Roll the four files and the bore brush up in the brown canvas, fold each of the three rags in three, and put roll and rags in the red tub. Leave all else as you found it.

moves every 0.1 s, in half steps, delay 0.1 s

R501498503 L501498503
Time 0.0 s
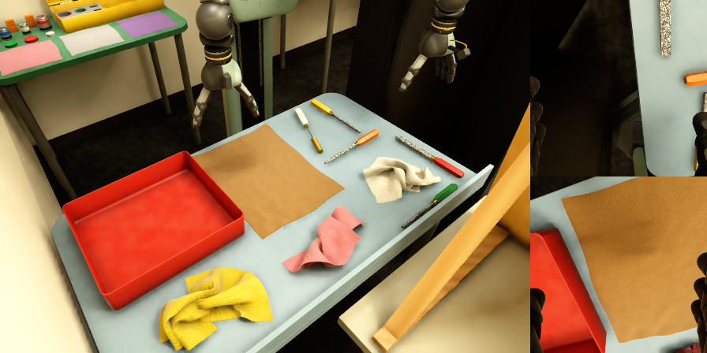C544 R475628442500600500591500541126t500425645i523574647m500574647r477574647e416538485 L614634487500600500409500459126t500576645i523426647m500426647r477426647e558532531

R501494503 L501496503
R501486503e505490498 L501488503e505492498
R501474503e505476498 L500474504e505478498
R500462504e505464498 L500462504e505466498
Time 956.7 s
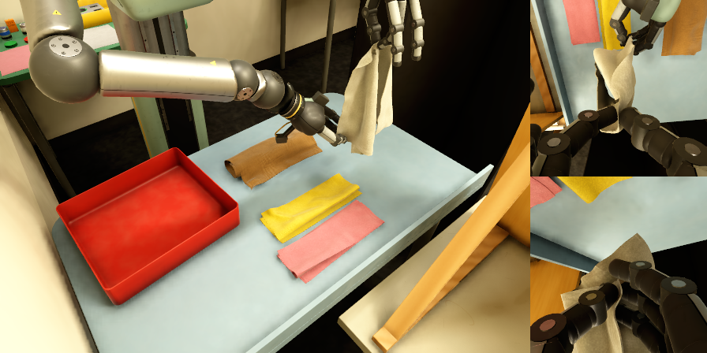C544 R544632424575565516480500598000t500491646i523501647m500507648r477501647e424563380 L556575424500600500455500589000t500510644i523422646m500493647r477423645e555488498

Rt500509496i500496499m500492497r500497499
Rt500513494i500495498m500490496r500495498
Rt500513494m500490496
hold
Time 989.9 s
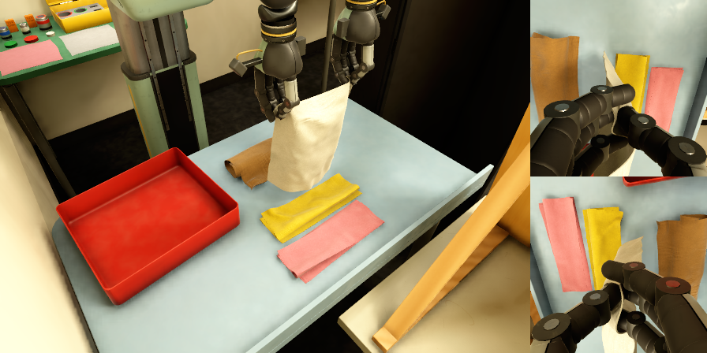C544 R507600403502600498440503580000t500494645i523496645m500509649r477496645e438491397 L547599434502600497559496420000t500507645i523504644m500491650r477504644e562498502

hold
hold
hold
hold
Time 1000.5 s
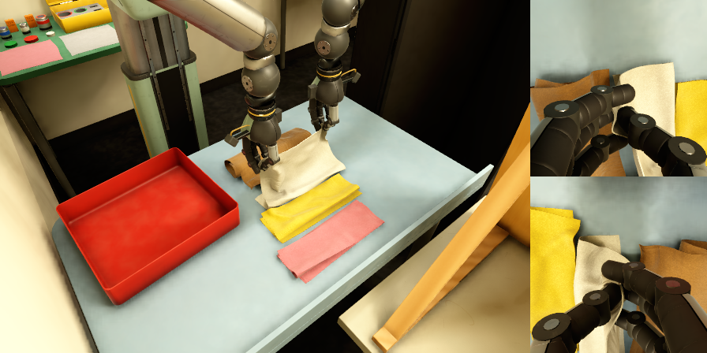C544 R498646415499600500430500572000t500494645i523496645m500509649r477496645e448524390 L539645452503600503541501409000t500507645i523504644m500491650r477504644e570530500

hold
R502484494500498500500 L502484494
R506470487500496500500 L509468487
R510452481501494498500 L514450478
R514440478500492500500 L517434475501502498500
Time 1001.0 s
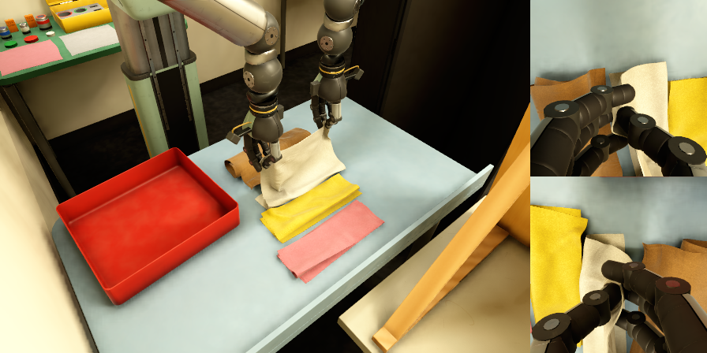C544 R499642413499600500429499570000t500494645i523496645m500509649r477496645e447522389 L541641450503600503541501409000t500507645i523504644m500491650r477504644e570529500

R510434481500490500500e491454506 L514430478
R509436487500490500500e490454508 L508432484500502500500
R502442497500490500500e488458507 L502438494500502500500
R493448507500492500500 L496444502500502500500
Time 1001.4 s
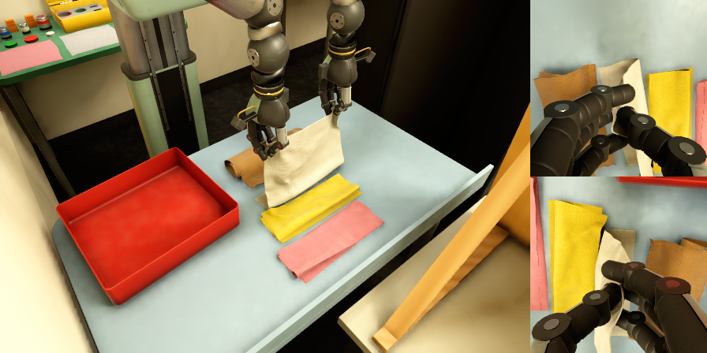C544 R502630409500600500424500566000t500494645i523496645m500509649r477496645e445512390 L544628446504600503540501408000t500507645i523504644m500491650r477504644e570521501

R487452513500492500500 L493450510e494468508
R485454516500492500500 L490452512500502500500
R483456518500492500500 L490454512
R482458519500494500500 L489456512
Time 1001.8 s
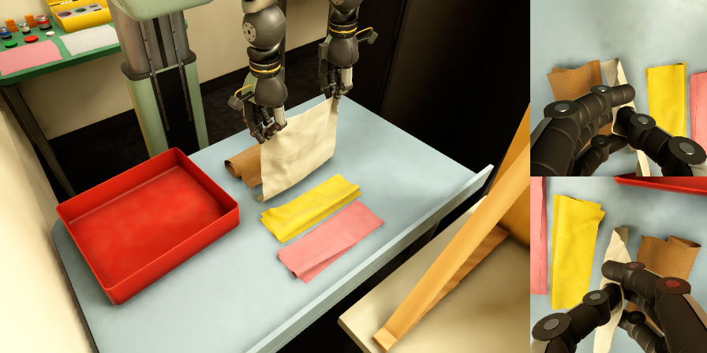C544 R500618412500600500420500560000t500494645i523496645m500509649r477496645e441504391 L543616447504600502538501408000t500507645i523504644m500491650r477504644e569514505

R485458519500492500500 L490458512
R485458516500492500500 L490458512e492468509
R486460514500492500500 L490458512e487456508
R486462514500494500500 L488460511e489464509
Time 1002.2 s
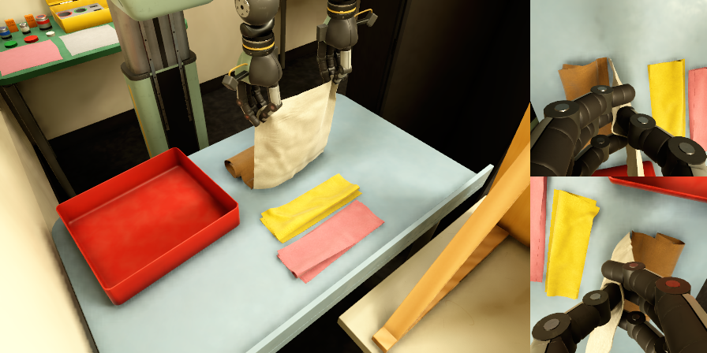C544 R497609416500600500417500555000t500494645i523496645m500509649r477496645e438498392 L541607450504600502538501408000t500507645i523504644m500491650r477504644e569509509

R488470511500494500500 L491470511
R493480507 L493480507
R495490504
L497496501
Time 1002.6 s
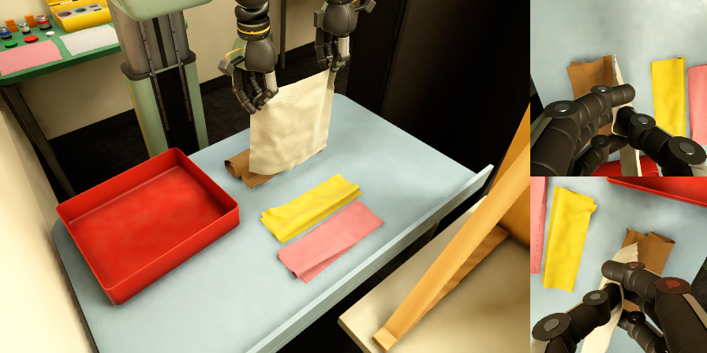C544 R495604418500600500415500552000t500494645i523496645m500509649r477496645e435494393 L540601452504600503538501408000t500507645i523504644m500491650r477504644e567503512

hold
hold
hold
hold
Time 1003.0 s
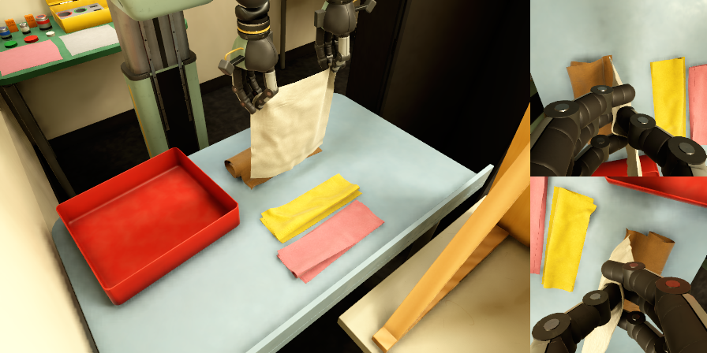C544 R495604418500600500415500553000t500494645i523496645m500509649r477496645e435494393 L540601452504600503538501408000t500507645i523504644m500491650r477504644e567503512

hold
hold
hold
hold
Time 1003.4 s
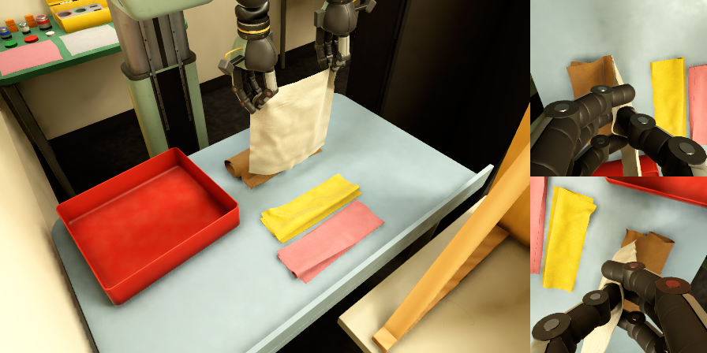C544 R495604418500600500415500553000t500494645i523496645m500509649r477496645e435494393 L540601452504600503538501408000t500507645i523504644m500491650r477504644e567503512

L497498501
hold
hold
hold
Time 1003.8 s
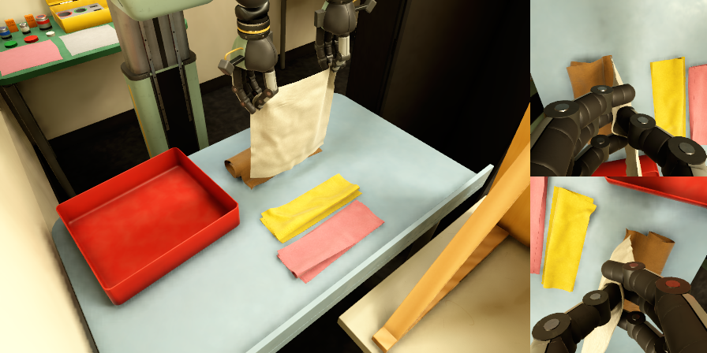C544 R495604418500600500415500553000t500494645i523496645m500509649r477496645e435494393 L540601452504600503538501408000t500507645i523504644m500491650r477504644e567503512

hold
hold
hold
hold
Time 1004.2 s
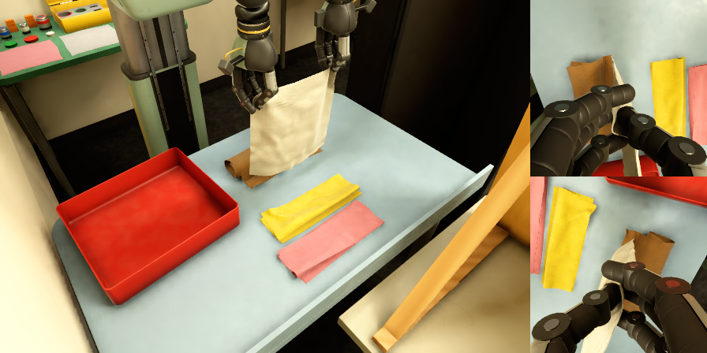C544 R495604418500600500415500553000t500494645i523496645m500509649r477496645e435494393 L540601452504600503538501408000t500507645i523504644m500491650r477504644e567503512

hold
hold
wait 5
R495504504 L496502502
R493508507500502500500 L494506506
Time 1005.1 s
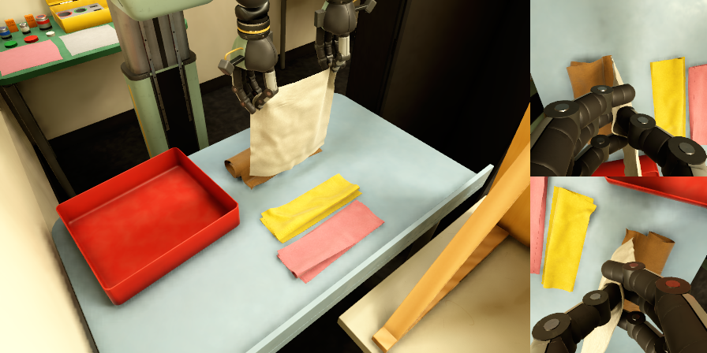C544 R495604418500600500415500553000t500494645i523496645m500509649r477496645e435494393 L540601452504600503538501408000t500507645i523504644m500491650r477504644e567503512

R491514511 L490514508
R490520512500504500500 L488518511
R488522511 L491520511
R491520506500502500500 L494520506
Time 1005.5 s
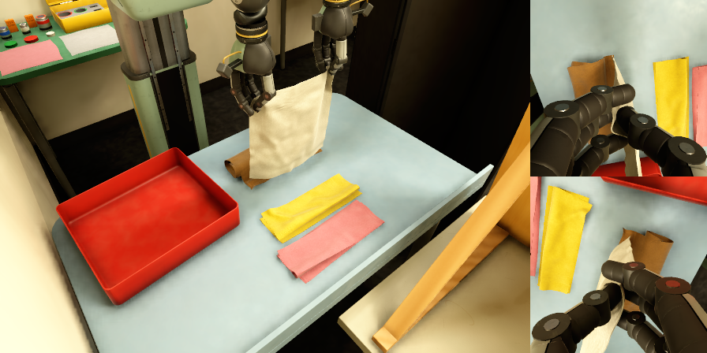C544 R494607420500600500416500554000t500494645i523496645m500509649r477496645e436496392 L539604453504600503538501408000t500507645i523504644m500491650r477504644e568505511

R497520501 L497520501
R502520494 L502520494
R506520487 L506520487
R511520483 L509518482
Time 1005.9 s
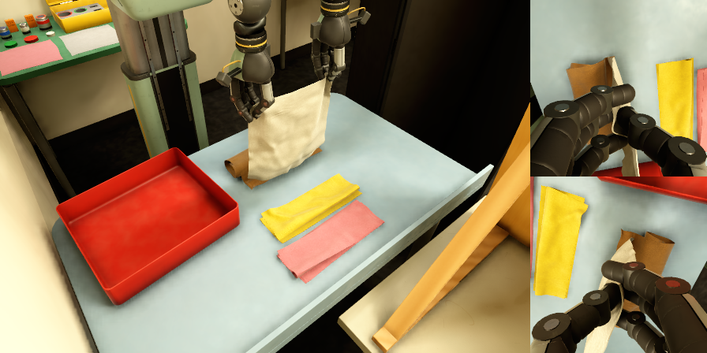C544 R493611420499600500416499555000t500494645i523496645m500509649r477496645e438499391 L539609454504600503538501408000t500507645i523504644m500491650r477504644e568507510

R514522478e512514501 L514522478
R515524474e512516501 L517524475
R518526473e513522499 L519526472
R519528472e514524497 L519526472
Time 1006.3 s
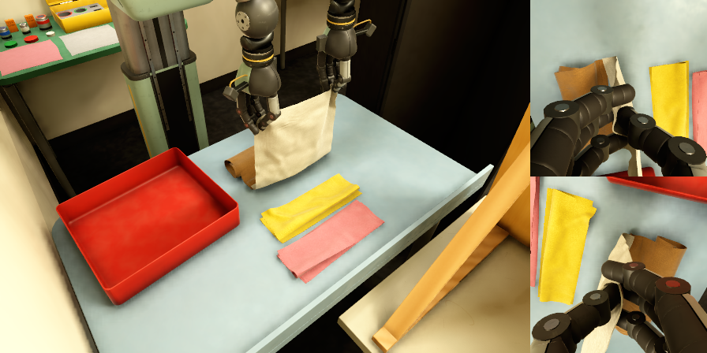C544 R497617415499600500416499555000t500494645i523496645m500509649r477496645e440502391 L542614449504600503538501408000t500507645i523504644m500491650r477504644e568510506

R519526472e514526497 L519526472
R515524474e513522499 L518524473
R512522479e512520501 L514522476
R512520482e512520501 L513522480
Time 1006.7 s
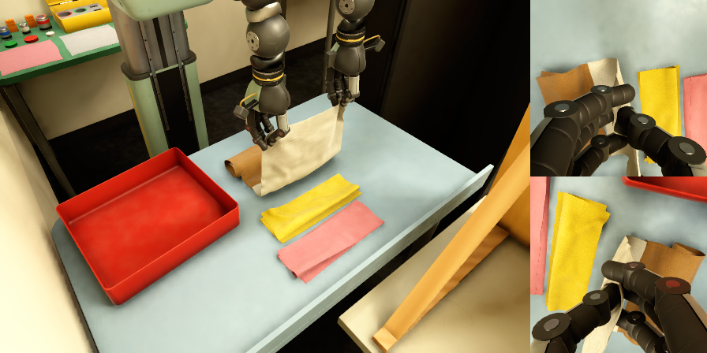C544 R502623409499600500416499555000t500494645i523496645m500509649r477496645e443507391 L547621442504600503538501408000t500507645i523504644m500491650r477504644e568514501

R512522482e512522501 L512520482
R514522478e513524502 L509518482
R515526474e513526502 L508516484
R516528472e513536499 L508516488
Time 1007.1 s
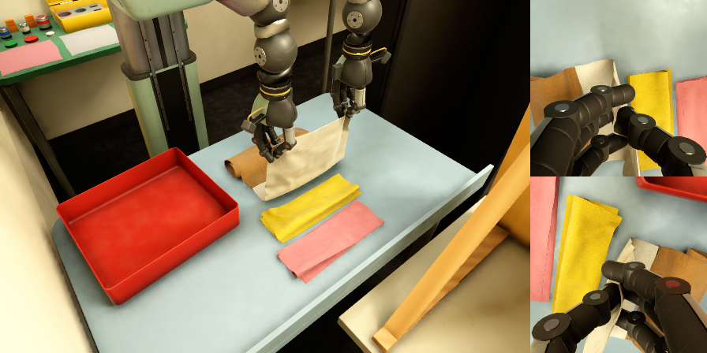C544 R505628405499600500416499555000t500494645i523496645m500509649r477496645e446511391 L550626438504600503538501408000t500507645i523504644m500491650r477504644e567516497

R515524477e509542494 L503512492
R511520483 L502508494
R504510491
hold
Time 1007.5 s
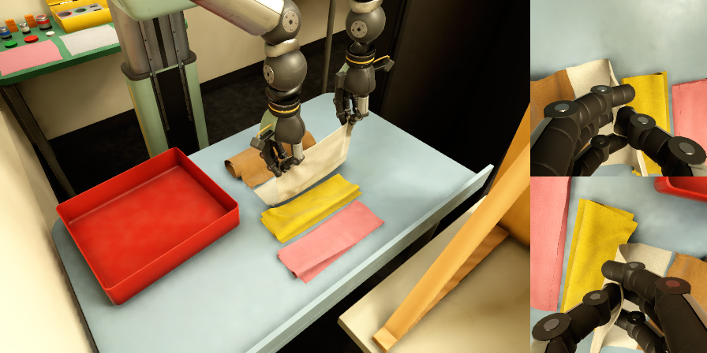C544 R509634399499600500416499555000t500494645i523496645m500509649r477496645e448518391 L552629436504600503538501408000t500507645i523504644m500491650r477504644e567518495

R497498501
hold
hold
hold
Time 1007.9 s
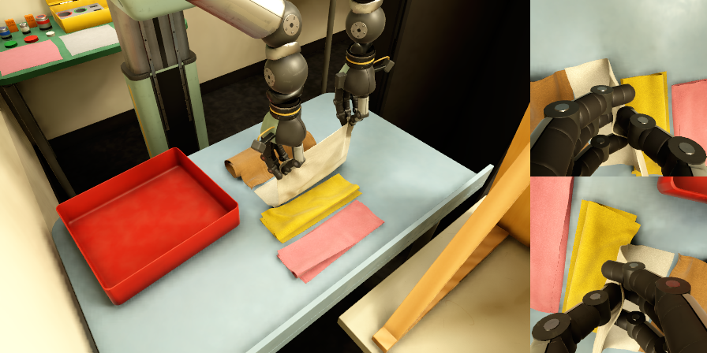C544 R509635399500600500416500555000t500494645i523496645m500509649r477496645e448519391 L552629436504600503538501408000t500507645i523504644m500491650r477504644e567518495

R494498506 L494500506
R490498512 L490502512
R486498517 L485504516500498500500
R483498522 L481506521
R480500523 L481510521501498498500
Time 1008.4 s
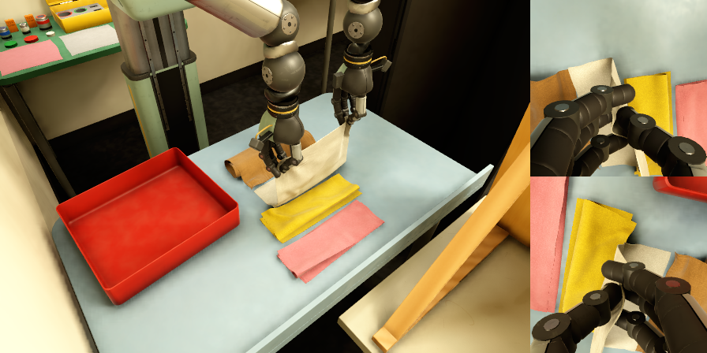C544 R508635401500600500416500555000t500494645i523496645m500509649r477496645e447518390 L551630438504600503539501408000t500507645i523504644m500491650r477504644e568519496

R481504521 L480514523501498498500
R480508523 L480518523500498500500
R479512524 L481520526
R480512527 L480522527500498500500e510530514
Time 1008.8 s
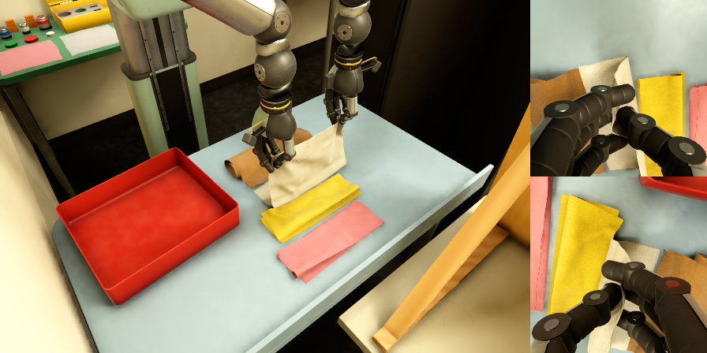C544 R504636406500600500416500555000t500494645i523496645m500509649r477496645e446519389 L547633442504600503540501408000t500507645i523504644m500491650r477504644e568521497

R480514527 L478522526
R477518528502500501500 L477524528502498501500
R475520527503502502500 L476526529503500502500
R474524528505500503500 L474528528505500503500
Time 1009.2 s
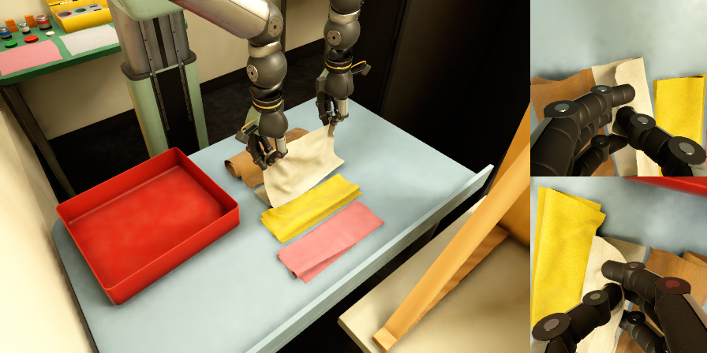C544 R500639412499600500416499555000t500494645i523496645m500509649r477496645e446521389 L543638448504600503541502409000t500507645i523504644m500491650r477504644e570526500

R476524529507500504500 L475528527507500504500
R481520526507500504500 L480522523505500503500
R486514517505500503500 L487514516503500502500
L492506509
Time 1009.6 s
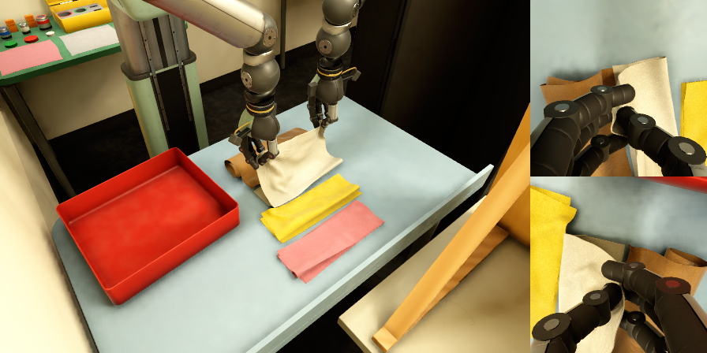C544 R496645418496600505417494555000t500494645i523496645m500509649r477496645e446525388 L538644454501600507541506409000t500507645i523504644m500491650r477504644e570530499

R496500502 L495500504502500501500
hold
hold
hold
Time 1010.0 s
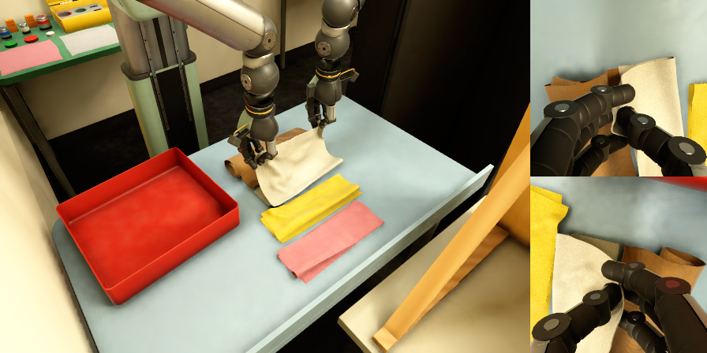C544 R495645419495600506417493555000t500494645i523496645m500509649r477496645e447526388 L537645455500600509541508409000t500507645i523504644m500491650r477504644e570531499

hold
L498498499
hold
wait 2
R495510504505500503500 L495506504505498503500
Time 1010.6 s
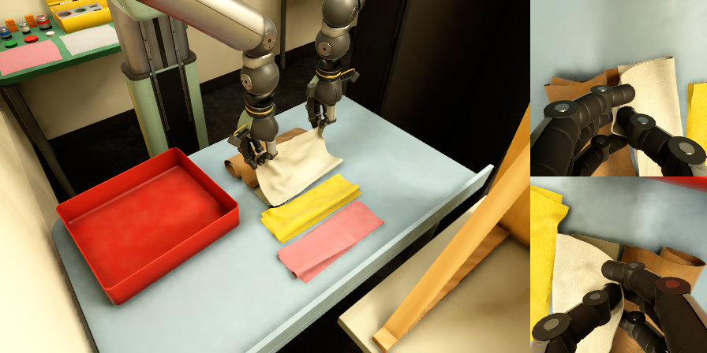C544 R495645419495600506417493555000t500494645i523496645m500509649r477496645e447526388 L537645455500600509541508409000t500507645i523504644m500491650r477504644e570531499

R492522509510502507500 L492514509509496508500
R488536511517504511500 L488522514514496512500
R488544511519504515500 L487528516517496514500
R491544511516504513500 L488530514517496514500
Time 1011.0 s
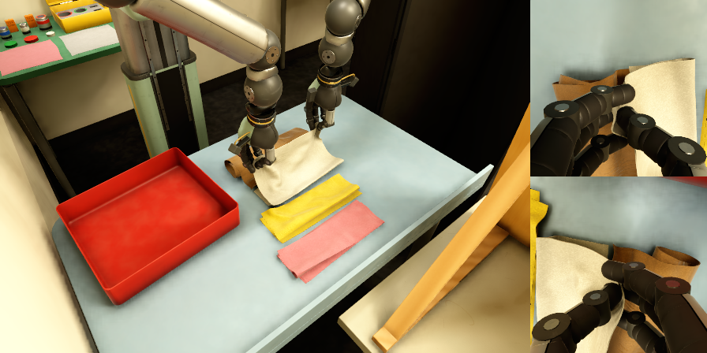C544 R493651421489598515419482556000t500494645i523496645m500509649r477496645e447531388 L536649457493598517543518411000t500507645i523504644m500491650r477504644e570533498

R492538509511502509500e507550507 L491528511512496510500
R495528504e499540504 L494522506
R496518499 L498518499500500500500
R501512496498500496500 L503514492497500498500
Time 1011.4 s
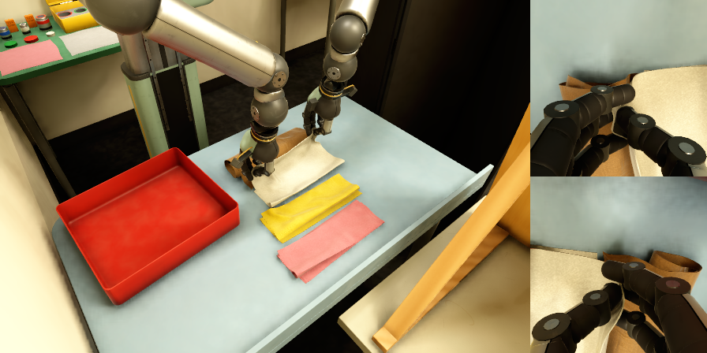C544 R492659422483596522421474555000t500494645i523496645m500509649r477496645e449541389 L535655459486596524543527414000t500507645i523504644m500491650r477504644e569538494

R503510492496500495500 L505514489495500497500
R506510487493500496500 L508516488493500496500
R509512487492500494500 L510520485493500493500
R510512485492500494500 L512520482493500493500
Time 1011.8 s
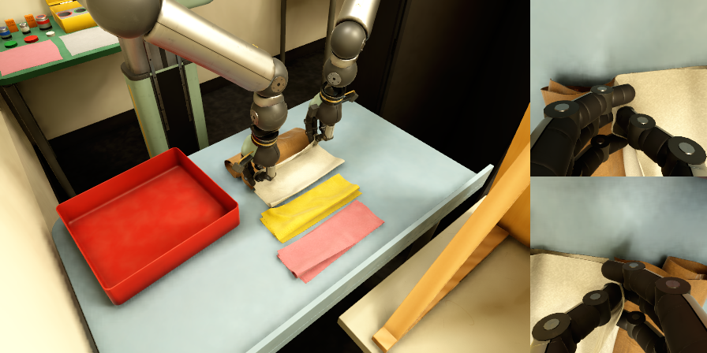C544 R494661420486597519420477556000t500494645i523496645m500509649r477496645e449542390 L536659457488597520543524413000t500507645i523504644m500491650r477504644e568540493

R511512483492500494500e496514502 L514516478492500494500
R512510482493500493500e494518498 L515514477492502494500
R509508482493500493500e497518498 L515514477492502494500
R510508481492500494500 L514512476492500494500e499520502
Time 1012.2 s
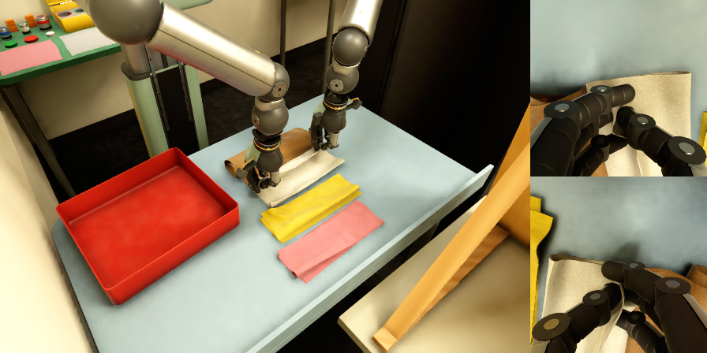C544 R497664416490599513419484557000t500494645i523496645m500509649r477496645e449545390 L540663452493599515544517412000t500507645i523504644m500491650r477504644e567542492

R512508482492500494500 L517510475493500493500e497522498
R513506480492500494500 L518510476493500493500
R513506480494500494500 L517510475492500494500
R511506483494500494500 L512506479493500496500
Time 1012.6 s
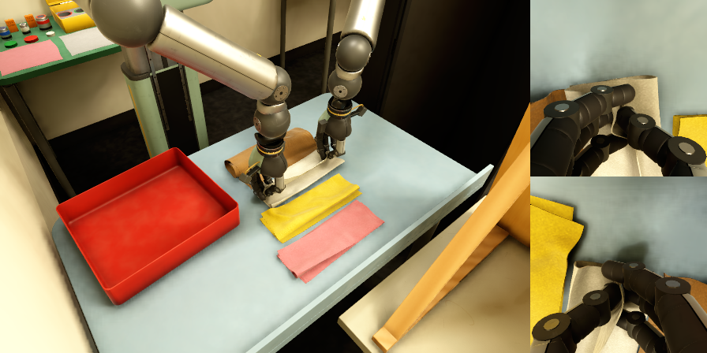C544 R500666412494600507419491558000t500494645i523496645m500509649r477496645e449546390 L544666446497599510544510411000t500507645i523504644m500491650r477504644e567546492

R507504486495500497500 L508504484495500497500
R503500492 L503502492497500498500
hold
L499498502
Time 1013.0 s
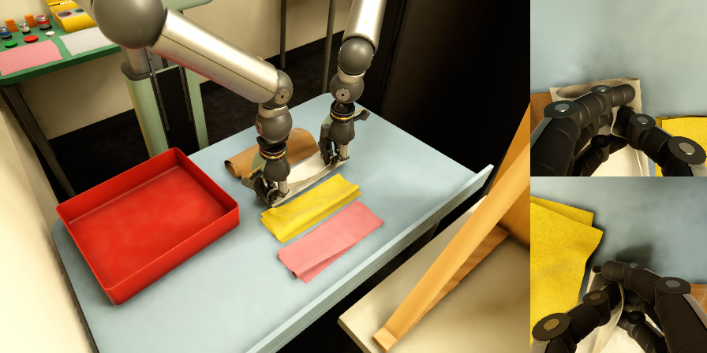C544 R502668409496600505419494558000t500494645i523496645m500509649r477496645e450547391 L546667443499600506545506411000t500507645i523504644m500491650r477504644e567547491

hold
hold
R497498501498502499500 Li500499500m500514494
Rt500504497i500505501m500493497r500505501 Lt500495497i500495501m500509495r500495501
R498498499498504499500t500495499i500514502m500501498r500514502 L497498501498498499500t500504499i500487502m500500496r500487502
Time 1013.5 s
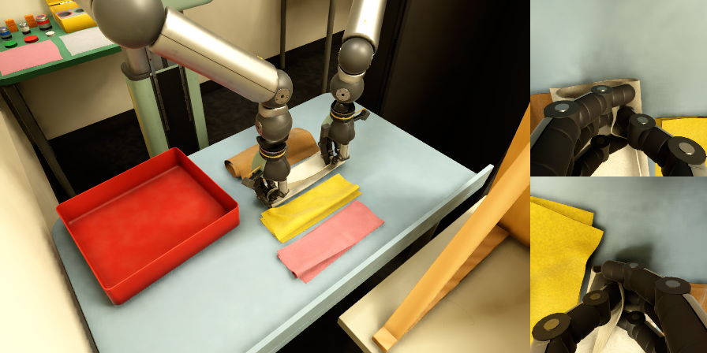C544 R502667409497600504419495558000t500494645i523496645m500509649r477496645e450547391 L547667443499600506545505411000t500507645i523504644m500491650r477504644e567547491

Rt500489500i500516501m500506498r500519502 L497498501497496501500t500511500i500482502m500494497r500483502
R498500499498506499500t500488500i500516501m500507498r500517501 L497498501497496501500t500512501i500485502m500493498r500484502
R501500498498508499500 L498496499497496501500t500510501m500493499r500490501
R503498495497508498500r500504500 L502496494496494499500t500505500m500497499
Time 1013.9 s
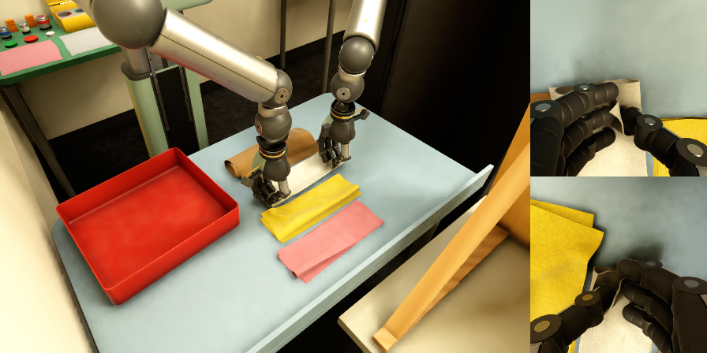C544 R502668408497600503421496561008t500487645i523510646m500513647r477512646e449547391 L547667443499600504546504412009t500514645i523488646m500487647r477489646e567547492

R505498489497510498500t500498500 L506498492496494499500t500501500m500499500
R507498486497512498500 L508498488494494498500
R510498485498512496500 L510498485495492497500
R510496485498510496500 L510496485497492498500
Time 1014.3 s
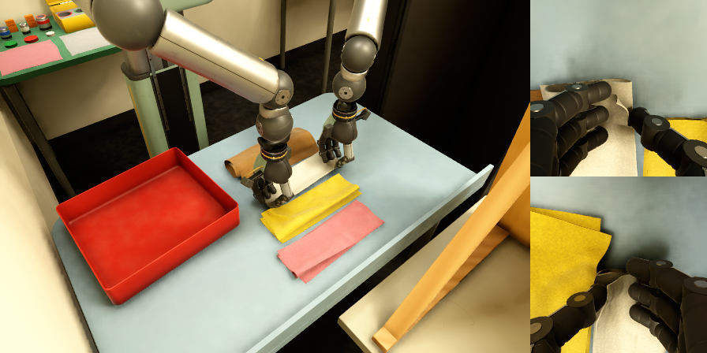C544 R504668406499600501426498567016t500482645i523516647m500516647r477516646e449548391 L548667441499600501550501414017t500518645i523485647m500484646r477484647e568547494

R507492486497510498500 L506492487497494498500
R505488489497510498500 L507486490498494499500
R504482493498508499500 L504480493498494499500
R498472499500508500500 L500472500498494499500
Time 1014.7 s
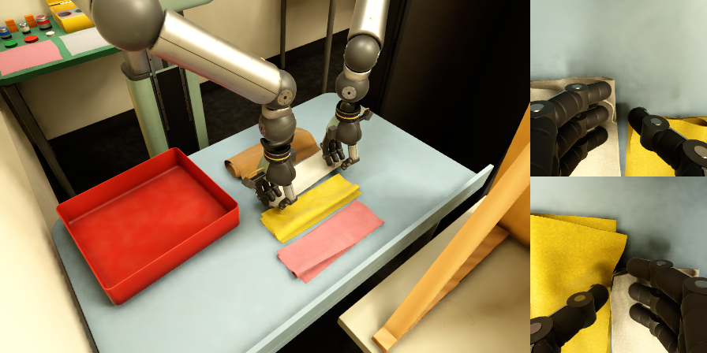C544 R506667403500600499430501572016t500482645i523516647m500516647r477516646e449547390 L550667438501600499554499416016t500518645i523485647m500484647r477484647e568547494

R495462504500508500500 L494464506500494500500
R490454508500508500500 L492454509502496501500
R488450511502508501500 L492450512502498501500
R491456511 L493456510502498501500
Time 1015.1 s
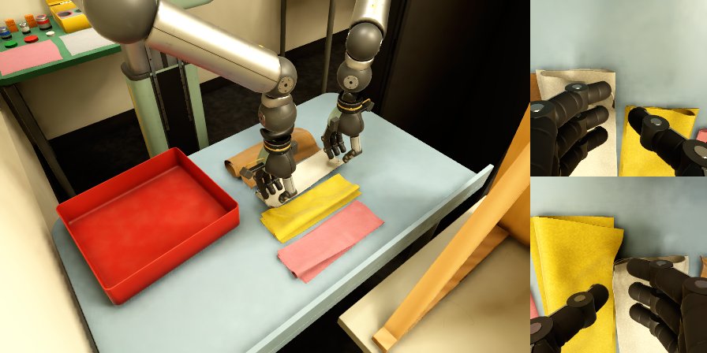C544 R506660403501600499435501576016t500482645i523516647m500516647r477516646e447543388 L550660438501600498558498419016t500518645i523485647m500484647r477484647e569543496

R492470509502504501500 L493468507502498501500
R495484504 L495482504
R497494501
hold
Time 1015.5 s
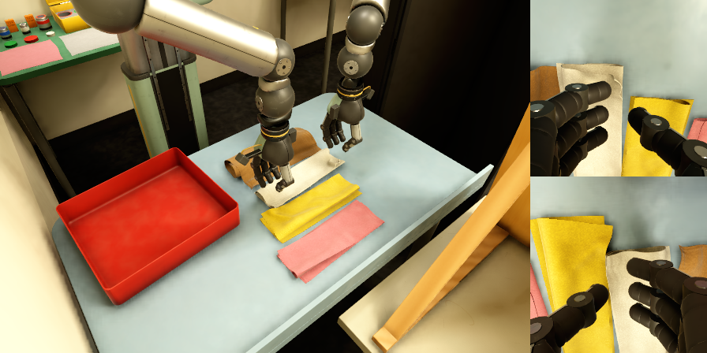C544 R505652405500600500438500579016t500482645i523516647m500516647r477516646e446539387 L549652440500600499559500419016t500518645i523485647m500484647r477484647e570539499

hold
hold
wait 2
R498498503
hold
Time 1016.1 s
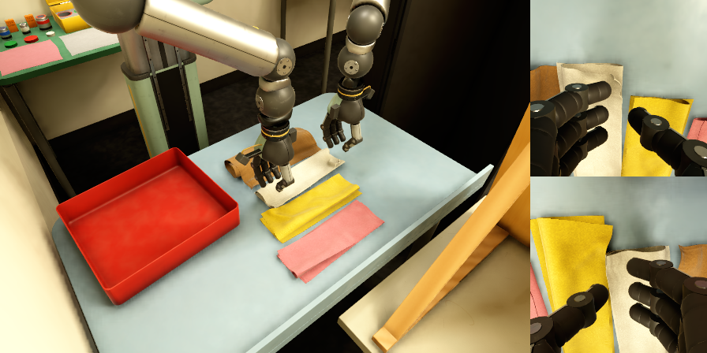C544 R505652405500600500438500578016t500482645i523516647m500516647r477516646e446539387 L549652440500600500559500419016t500518645i523485647m500484647r477484647e570539499

hold
hold
R497494501e503494502 L497494501e497490491
R497482501e505480503 L497482501e497478491
R497466501e503466502 L497464501e497468493
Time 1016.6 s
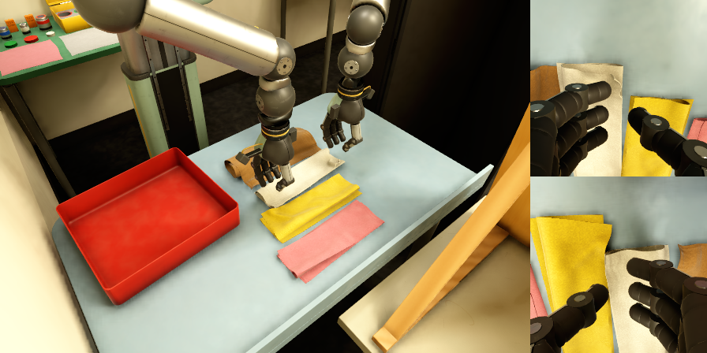C544 R505652405500600500438500578016t500482645i523516647m500516647r477516646e446538387 L549652440500600500559500419016t500518645i523485647m500484647r477484647e570538498

R497452501e502456501 L499450502e499460497
R497450501e500458500 L499450502e498458499
R497452501e500458500 L497452501e498460496
R497456501e502460501 L496454499e498460496
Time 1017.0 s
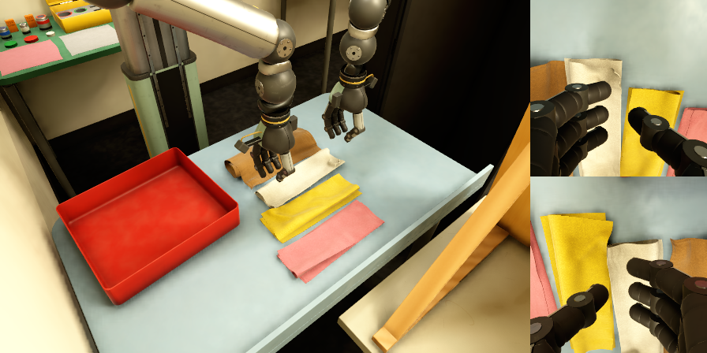C544 R505643405500600500438500578016t500482645i523516647m500516647r477516646e446529387 L550642440500600500559500419016t500518645i523485647m500484647r477484647e570530499

R498458499e502460501 L497456501e496460495
R498466499e503466502 L497466501e496466492
R497480501e503480502 L497480501e496480492
hold
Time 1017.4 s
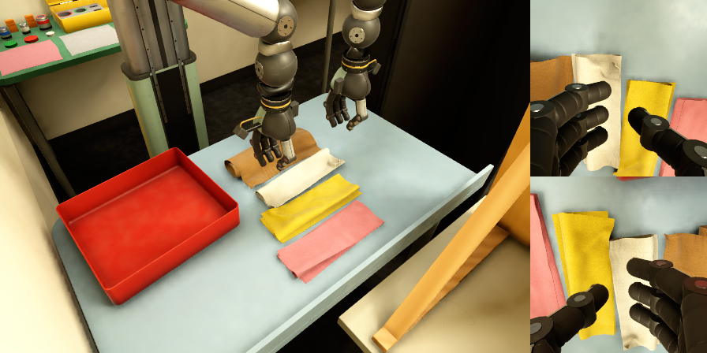C544 R505635405500600500438500578016t500482645i523516647m500516647r477516646e446521387 L550634440500600500559500419016t500518645i523485647m500484647r477484647e570521499

hold
R497498501
hold
hold
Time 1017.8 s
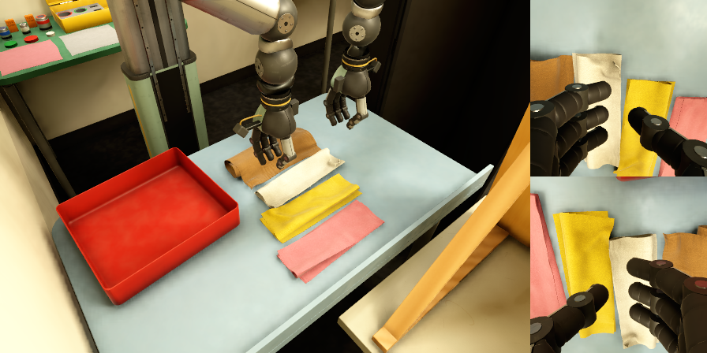C544 R505634405500600500438500578016t500482645i523516647m500516647r477516646e446520387 L550633440500600500559500419016t500518645i523485647m500484647r477484647e570520498

B500494500
B500481500
B500469500
B500465500
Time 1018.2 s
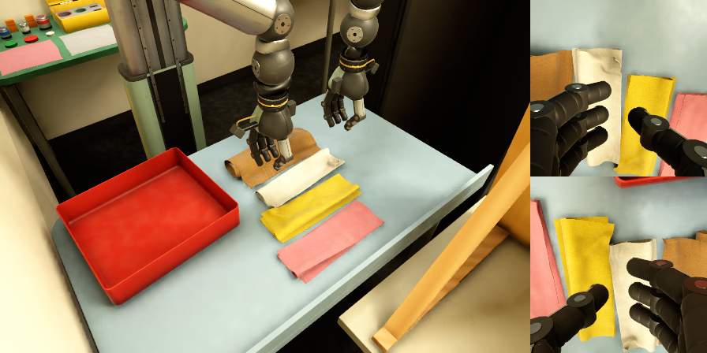C544 R502633403499600500438500578016t500482645i523516647m500516647r477516646e443520385 L547633438499600499559500419016t500518645i523485647m500484647r477484647e567520496

B500472500
hold
hold
hold
